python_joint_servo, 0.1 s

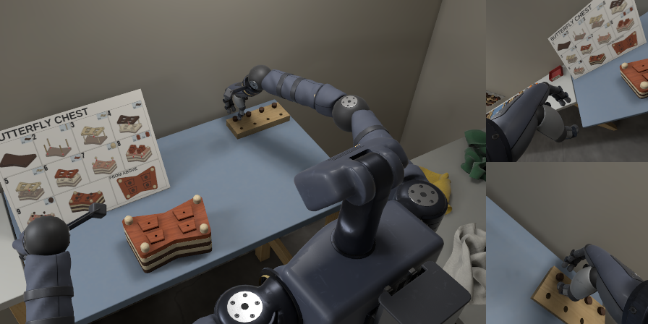R joints 92 22 -107 39 91 -46 21, 789 -254 58, 0 0 -100, 100 1 0, 31, tips 15 24 124, 24 70 125, 6 70 125, -10 40 66, -22 39 60. L joints 87 95 -56 116 87 -85 28, 420 450 252, 0 0 -100, -100 -10 0, 50, tips 15 -14 124, 23 -79 126, 6 -80 125, -10 -41 66, -21 -39 59. Torso joints 668. Base. Camera -297 500 1147, 57 -42 -71, -58 -81 1
right.servo_j([1.603, 0.388, -1.859, 0.674, 1.594, -0.803, 0.358])
right.gripper.move(0.031)
right.move_thumb(0.015, 0.024, 0.124)
right.move_index(0.024, 0.070, 0.125)
right.move_middle(0.006, 0.070, 0.125)
right.move_ring(-0.010, 0.040, 0.066)
right.move_little(-0.022, 0.039, 0.060)
left.servo_j([1.522, 1.651, -0.981, 2.033, 1.517, -1.483, 0.483])
left.gripper.move(0.050)
left.move_thumb(0.015, -0.014, 0.124)
left.move_index(0.023, -0.079, 0.126)
left.move_middle(0.006, -0.080, 0.125)
left.move_ring(-0.010, -0.041, 0.066)
left.move_little(-0.021, -0.039, 0.059)
torso.move(0.668)
base.move(0.000, 0.000, 0.000)

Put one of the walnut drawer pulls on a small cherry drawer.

right.servo_j([1.579, 0.385, -1.859, 0.669, 1.579, -0.780, 0.366])
right.move_index(0.023, 0.071, 0.125)
right.move_little(-0.021, 0.039, 0.060)
left.servo_j([1.522, 1.652, -0.981, 2.034, 1.518, -1.482, 0.482])
left.move_thumb(0.015, -0.015, 0.124)
left.move_little(-0.021, -0.040, 0.059)
